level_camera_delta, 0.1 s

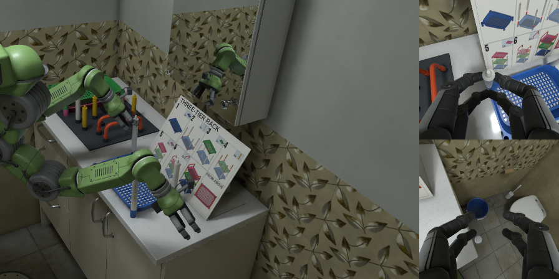R 81 1003 1049, 61 79 -7, 23 -26 -94, 49, tips 19 -32 146, 18 33 147, -18 32 147, -18 -33 147. L -166 969 1540, 58 79 20, 32 1 -95, 12, tips 18 13 145, 18 -15 145, -18 -4 146, -18 4 145. Base. Camera 1142, 8 54 84, 99 -14 0

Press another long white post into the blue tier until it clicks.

R500500500500500500501t500500500i500500500m500500500r500500500 L501509500501500500488t501461471i500554452m500551444r500450445 B500500500
